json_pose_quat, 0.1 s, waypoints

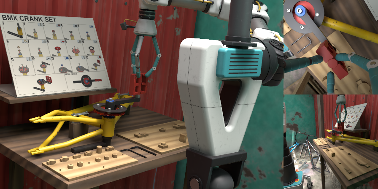R 569 -178 258, -1 0 -100, 54 -84 0, 31, tips 0 -23 200, 20 7 203, -19 11 199. Base. Camera -675 800 531, 76 -61 -22, -60 -79 11
{"arm": {"position": [0.569, -0.178, 0.258], "rotation": [0.001, -0.960, -0.282, 0.004], "gripper": 0.031, "thumb": [0.000, -0.023, 0.200], "index": [0.020, 0.007, 0.203], "middle": [-0.019, 0.011, 0.199]}, "base": [0.000, 0.000, 0.000]}

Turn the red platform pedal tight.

{"arm": {"position": [0.574, -0.177, 0.266], "rotation": [-0.001, -0.947, -0.321, -0.001], "gripper": 0.038, "thumb": [0.000, -0.026, 0.200], "index": [0.024, 0.009, 0.203], "middle": [-0.022, 0.013, 0.199]}}
